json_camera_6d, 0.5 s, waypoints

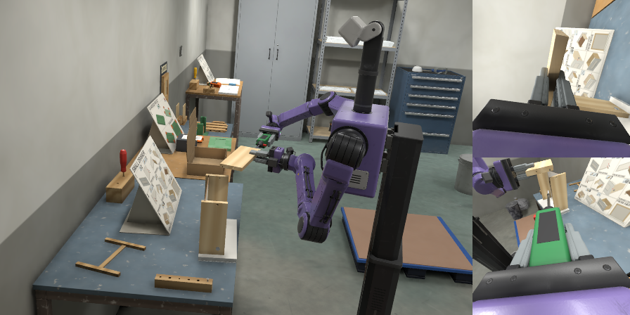R 130 -72 2161, -35 50 -79, -93 -18 31, 46. L 67 -9 1842, -93 -18 31, -6 93 36, 14. Base. Camera 878, 7 -94 -33
{"right": {"position": [0.130, -0.072, 2.161], "rotation": [-0.015, -0.849, -0.529, -0.935, -0.176, 0.308], "gripper": 0.046}, "left": {"position": [0.067, -0.009, 1.842], "rotation": [0.357, -0.316, 0.879, -0.061, 0.931, 0.360], "gripper": 0.014}, "base": [0.000, 0.000, 0.000]}

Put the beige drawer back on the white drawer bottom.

{"right": {"position": [0.130, -0.073, 2.160], "rotation": [-0.013, -0.849, -0.528, -0.935, -0.177, 0.309], "gripper": 0.036}, "left": {"position": [0.067, -0.009, 1.840], "rotation": [0.356, -0.314, 0.880, -0.065, 0.931, 0.359], "gripper": 0.000}, "base": [0.000, 0.000, 0.261]}
